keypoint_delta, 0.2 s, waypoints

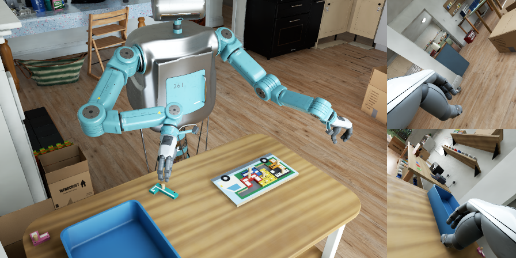R -91 763 891, -7 95 -32, -20 -32 -92, 25, tips 16 27 124, 21 67 125, 4 67 126. L 616 811 1180, 15 97 16, -96 19 -22, 25, tips 15 -27 124, 22 -67 125, 4 -67 126. Base. Camera 1706, 0 54 84, 100 0 0

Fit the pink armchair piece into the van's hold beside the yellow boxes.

R453500479497501505485499499t500500500i500500500m500500500 L500500500496501499504499501t500500500i500501500m500501500
